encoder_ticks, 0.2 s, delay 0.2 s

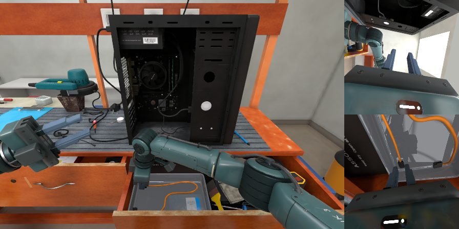R joints 71 -4 -81 62 66 -79 -26, 511 108 869, 12 15 -98, -99 -1 -12, 19. L joints 4 79 -10 120 8 34 -17, 433 212 1160, 44 -87 20, -9 18 98, 32. Torso joints 406. Base. Head 0 29. Camera 120 0 1362, 88 0 -48, 0 -100 0
2852,2000,1127,2752,2797,1148,1750,19,2094,2944,1935,3411,2137,2432,1856,32,406,0,0,2048,2049,2372

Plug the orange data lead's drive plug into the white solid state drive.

2847,1998,1126,2745,2794,1153,1747,19,2094,2943,1935,3411,2137,2432,1856,32,406,0,0,2048,2049,2372
